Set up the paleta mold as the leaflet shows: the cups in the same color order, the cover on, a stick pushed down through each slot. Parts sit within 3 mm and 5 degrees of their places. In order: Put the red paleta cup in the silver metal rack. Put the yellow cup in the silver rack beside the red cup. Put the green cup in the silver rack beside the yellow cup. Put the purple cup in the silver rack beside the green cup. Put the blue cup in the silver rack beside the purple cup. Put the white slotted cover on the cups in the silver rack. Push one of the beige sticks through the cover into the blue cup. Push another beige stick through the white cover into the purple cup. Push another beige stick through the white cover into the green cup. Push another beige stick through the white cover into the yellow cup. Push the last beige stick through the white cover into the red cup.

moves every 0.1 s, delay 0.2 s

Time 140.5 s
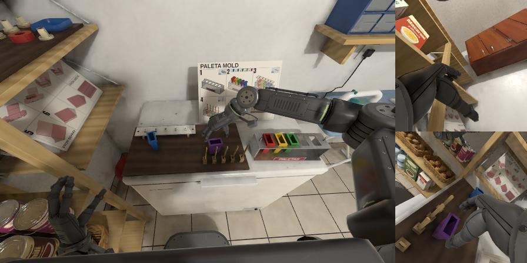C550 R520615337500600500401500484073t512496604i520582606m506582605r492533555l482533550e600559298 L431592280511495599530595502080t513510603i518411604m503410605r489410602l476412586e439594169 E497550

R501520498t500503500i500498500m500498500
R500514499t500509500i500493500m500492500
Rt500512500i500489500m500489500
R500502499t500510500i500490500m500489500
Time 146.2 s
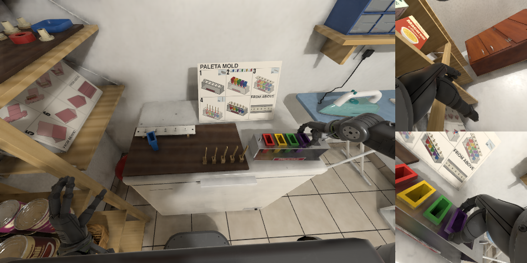C550 R615622339499600499501501600055t512506605i520574606m505574605r492535547l482535542e629553247 L431593280511494599530595502080t513510603i518411604m503410605r489410602l476412586e439594169 E497550

Rt500499500i500501500m500501500r500499500
Rt500499500i500502500m500502500
Rt500498500i500503500m500503500
R499500500t500494500i500506500m500506500r500500501l500499501
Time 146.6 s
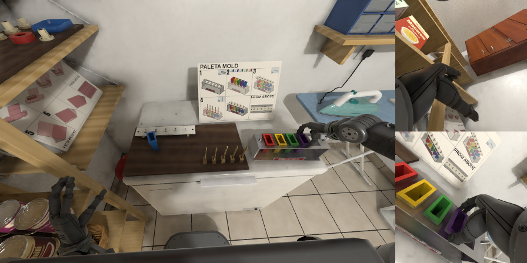C550 R615622339499600499501501600059t512504605i520576606m505576605r492535547l482535542e629554247 L431593280511494599530595502080t513510603i518411604m503410605r489410602l476412586e439594169 E497550

Ri500504500m500506500r500499503l501498502
Ri500501500m500506500l500499503
Rr500499505l500499503
R499494500t500498500i500502500r500500504l500499505
R498484500r500500503
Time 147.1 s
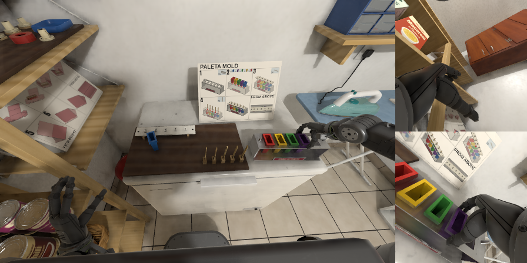C550 R615622339499600499501501600070t512498605i520580606m505583605r492534551l482534546e629554247 L431593280511494599530595502080t513510603i518411604m503410605r489410602l476412586e439594169 E497550

R491474500m500499500r500500502
R478467500500499500500r500500502
R462468500500498500500
R446475501500497500500
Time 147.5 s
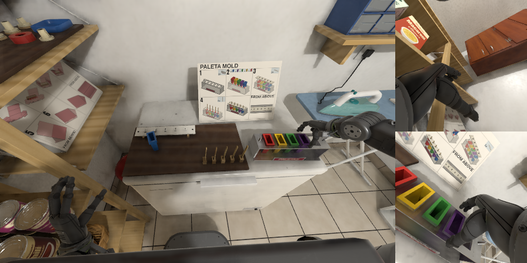C550 R613617339499600499501501600073t512497605i520582606m505583605r492534554l482533549e629553246 L431593280511494599530595502080t513510603i518411604m503410605r489410602l476412586e439594169 E497550

R437484501500496500500
R432491502500496500500
R431496501500495500500
R430499501500494501500
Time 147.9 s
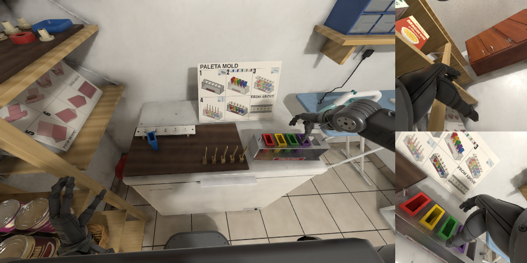C550 R596609340500600499497501600073t512497605i520582606m505582605r492534555l482533549e629553251 L431593280511494599530595502080t513510603i518411604m503410605r489410602l476412586e439594169 E497550

R431501501500494501500e488504540
R431502501500494500500e484501545
R431501501500494500500e480502547
R431501501500494500500e475505549
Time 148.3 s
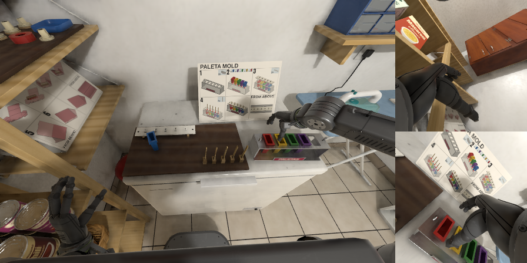C550 R569609341500600499490501600073t512497605i520582606m505582605r492534555l482533549e625554265 L431593280511494599530595502080t513510603i518411604m503410605r489410602l476412586e439594169 E497550

R431501501500494501500e471506549
R431501500501494501500e466506549
R431501500501495500500e462504549
R431501500501495500500
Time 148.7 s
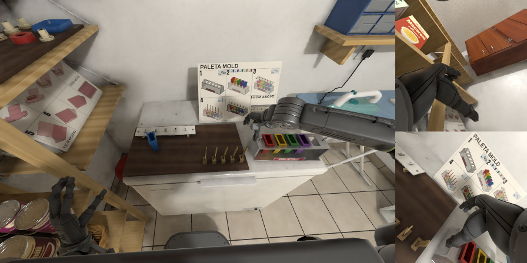C550 R549609341500600499484501599073t512497605i520582606m505582605r492534555l482533549e616556282 L431593280511494599530595502080t513510603i518411604m503410605r489410602l476412586e439594169 E497550

R431501501500494500500
R431501501500494500500e451506541
R431501500500494501500e445496539
R431501500501494501500e442485536
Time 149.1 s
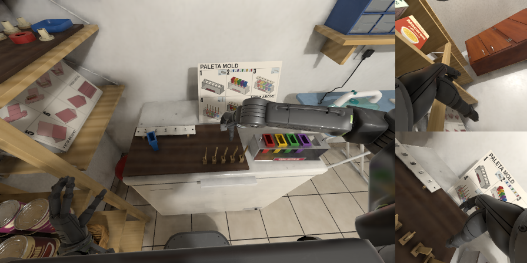C550 R522610342500600499477501597073t512497605i520582606m505582605r492534555l482533549e600558298 L431593280511495599530595502080t513510603i518411604m503410605r489410602l476412586e439594169 E497550

R432501500501494500500e441483531
R432500500501494500500e438488526
R432500500500495500500
R432501500501495501500
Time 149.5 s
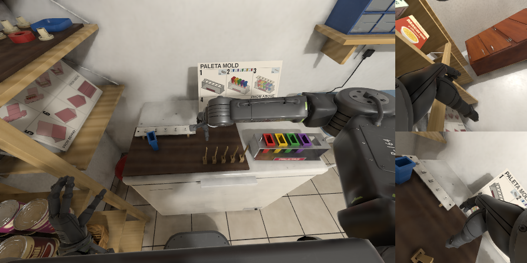C550 R499610342501600499470501595073t512497605i520582606m505582605r492534555l482533549e580553309 L431593280511495599530595502080t513510603i518411604m503410605r489410602l476412586e440594169 E497550

R433501500501495501500
R433502500501494501500e437504506
R434503500
R435506500501496501500
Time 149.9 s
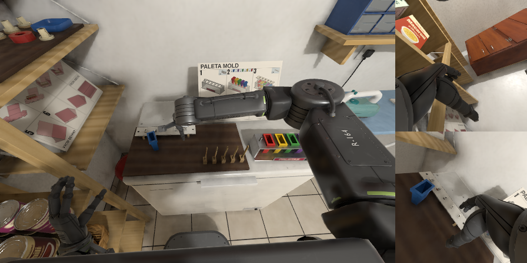C550 R475611343501600499465501593073t512497605i520582606m505582605r492534555l482533549e558554314 L431593280511495599530595502080t513510603i518411604m503410605r489410602l476412586e440594169 E497550

R443508500e445518493
R457511500e459525491
R474510500e475525492
R489506500
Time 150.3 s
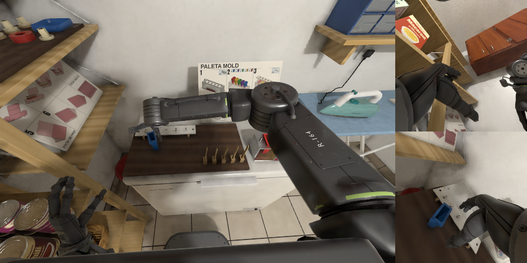C550 R456613343501600499461501592073t512497605i520582606m505582605r492534555l482533549e539559312 L431593280511495599530595502080t513510603i518411604m503410605r489410602l476412586e440594169 E497550

hold
R501500500
hold
hold
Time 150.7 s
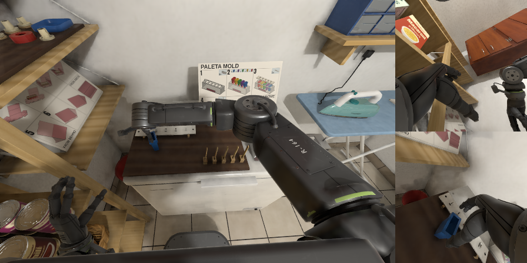C550 R451615343500600500461500592073t512497605i520582606m505582605r492534555l482533549e536563311 L431593280511494599530595502080t513510603i518411604m503410605r489410602l476412586e440594169 E497550

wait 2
R502499500
hold
R502499499
R502499499
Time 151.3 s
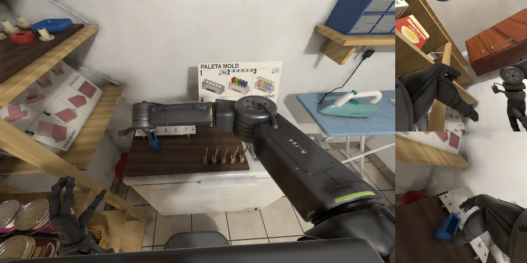C550 R451616344500600500461500592073t512497605i520582606m505582605r492534555l482533549e536563311 L431593280511494599530595502080t513510603i518411604m503410605r489410602l476412586e440594169 E497550

hold
hold
R502507500
R502514501
R502519500
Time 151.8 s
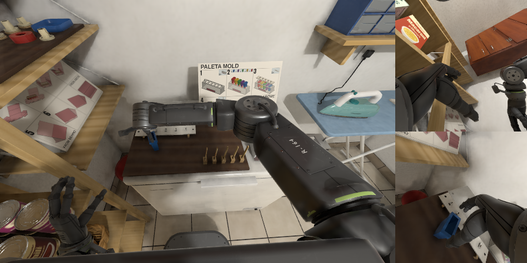C550 R452616344500600500461500592073t512497605i520582606m505582605r492534555l482533549e536563311 L431593280511494599530595502080t513510603i518411604m503410605r489410602l476412586e440594169 E497550

R501518500500499500500t501502500i500498500m500497500
R501513499t501508500i500493500m500491500e500513497
R501507499t500511500i500489500m500488500e500509498
Rt500511500i500490500m500490500
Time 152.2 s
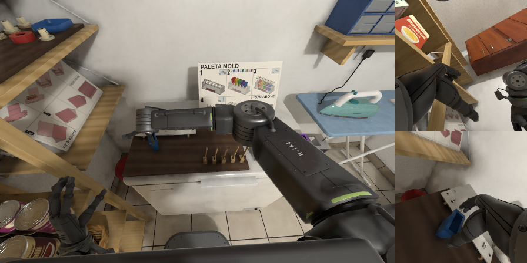C550 R452623344500600500460500592062t513502605i520577606m505576605r492534555l482533549e536567310 L431593280511495599530595502080t513510603i518411604m503410605r489410602l476412586e440594169 E497550

R501501499t500501500i500497500m500499500
Rt500503500i500501500m500499500
Rt500510500i499499500m500496499r500500498l501500499
Rt501516499i499495500m500492499l501500498
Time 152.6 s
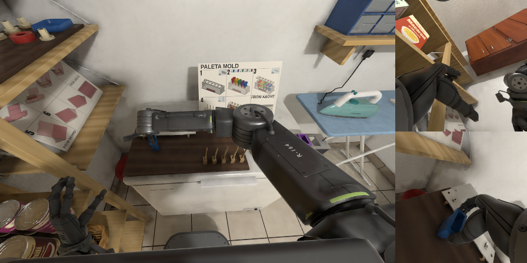C550 R452623344500600500460500592055t513505605i520574606m506573605r492534554l482533549e536569310 L431593280511494599530595502080t513510603i518411604m503410605r489410602l476412586e440594169 E497550

R501498499i499494500r500500497
R502489499t501516499i500492500m500491499l500500498
R503478499r500500498l500500498
R508462499500501500500r500500498
R515450499r500500498l501501498e516473508
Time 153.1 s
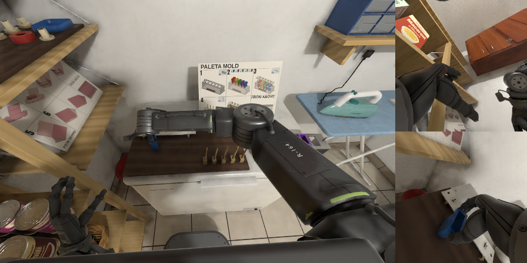C550 R452620344500600500461500592054t513506605i520573606m506573605r492534552l482533547e537567310 L431593280511495599530595502080t513510603i518411604m503410605r489410602l476412586e440594169 E497550

R527447499500502500500e527458510
R539450499500503500500r500500498l500500498e537445509 Le500500499
R552460498500504500500e546439505
R561470498499504500500e551444500
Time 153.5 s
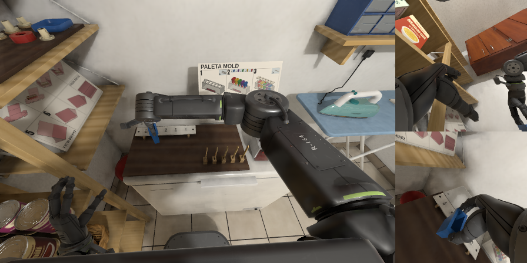C550 R459604344500600500462499593054t513506605i520573606m506573605r492534550l483534545e545555313 L431593280511494599530595502080t513510603i518411604m503410605r489410602l476412586e440594169 E497550

R566480498499504499500r500501499l500501499e557458495
R568488498499505499500e559475492
R569494498499505499500e560489489
R570497498499505499500e561495485
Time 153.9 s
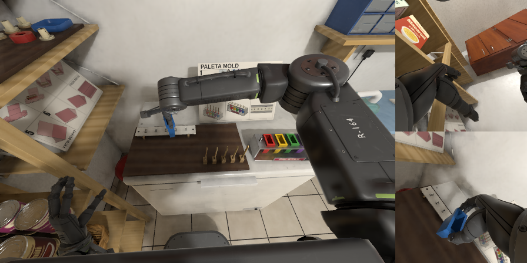C550 R480596343500600501467499594054t513506605i520573606m506573605r492534548l482534543e563540313 L431593280511494599530595502080t513510603i518411604m503410605r489410602l476412586e440594169 E497550

R570498498499505499500r499501499l500501500e563496480
R569498497499505500500
R569498497499505500500
R569498498499505499500
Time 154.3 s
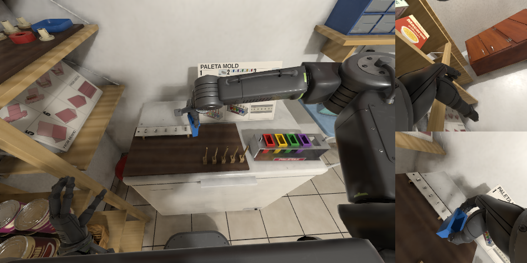C550 R504595343500600500473500596054t513506605i520573606m506573605r491535547l482535543e584538306 L431593280511494599530595502080t513510603i518411604m503410605r489410602l476412586e439594169 E497550

R569498498499505499500e553503464
R569498498500505499500e550503460
R568498497500505500500e548505456
R568498497500505500500
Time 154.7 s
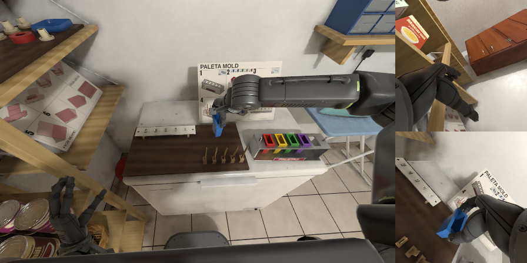C550 R530594342500600500479500598054t513506605i520573606m506573605r491535547l482535543e603539294 L431593280511494599530595502080t513510603i518411604m503410605r489410602l476412586e439594169 E497550

R568498497499505500500
R568499498499505499500
R568498498500505499500
R567498499500505499500
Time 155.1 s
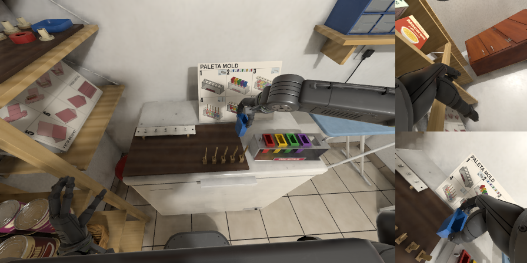C550 R550594342499600500484500599054t513506605i520573606m506573605r491535547l482535543e618543278 L431593280511494599530595502080t513510603i518411604m503410605r489410602l476412586e439594169 E497550

R567498498500505499500
R567498498500505499500
R567498498500505499500
R567498498500505500500
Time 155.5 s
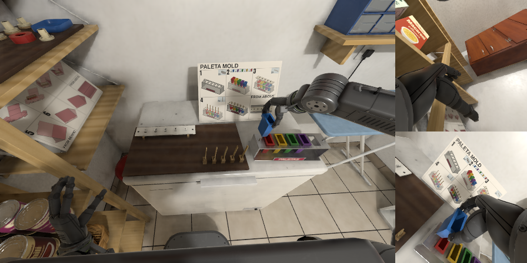C550 R574593341500600500489500599054t513506605i520573606m506573605r491535547l482535543e626548261 L431593280511494599530595502080t513510603i518411604m503410605r489410602l476412586e439594169 E497550

R567498498500505500500
R566498498500505499500
R566500498500504499500
R566502499500504499500
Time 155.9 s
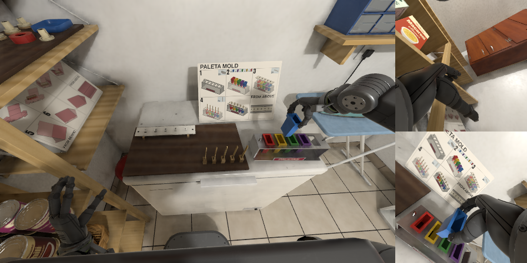C550 R597593341499600500495500600054t513506605i520573606m506573605r491535547l482535543e629551249 L431593280511494599530595502080t513510603i518411604m503410605r489410602l476412586e439594169 E497550

R564507499
R560512498500503499500
R546516498
R530518499
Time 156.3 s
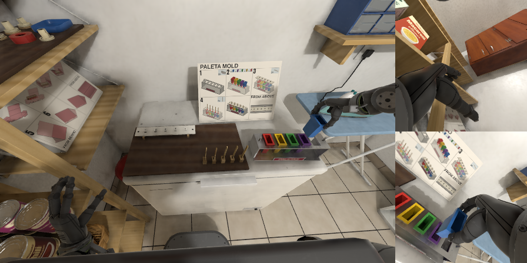C550 R620595340499600500499500600054t513506605i520573606m506573605r491535547l482535543e630552243 L431593280511494599530595502080t513510603i518411604m503410605r489410602l476412586e439594169 E497550

R513513500
R504507500
hold
hold
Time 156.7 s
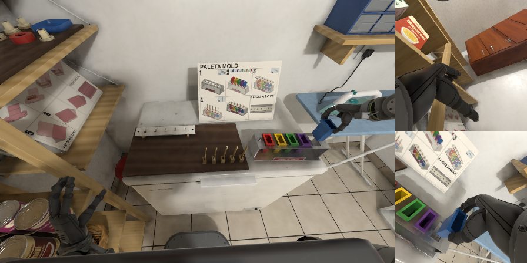C550 R628600340500600500500500600054t513506605i520573606m506573605r491535547l482535543e630552243 L431593280511494599530595502080t513510603i518411604m503410605r489410602l476412586e439594169 E497550

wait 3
R498498500
R496498500
hold
R497499500
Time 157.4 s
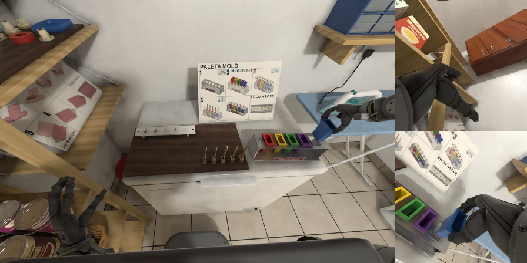C550 R627600340500600500500500600054t513506605i520573606m506573605r491535547l482535543e630552243 L431593280511494599530595502080t513510603i518411604m503410605r489410602l476412586e439594169 E497550

hold
hold
R500509498
R500520497500499501500
R500532497
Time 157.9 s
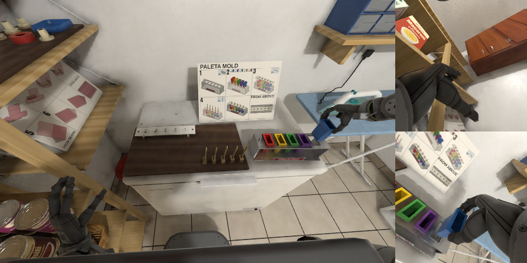C550 R627601340500600500500500600054t513506605i520573606m506573605r491535547l482535543e630552243 L431593280511494599530595502080t513510603i518411604m503410605r489410602l476412586e439594169 E497550

R500537498
R499539499
R499536500
R499529500
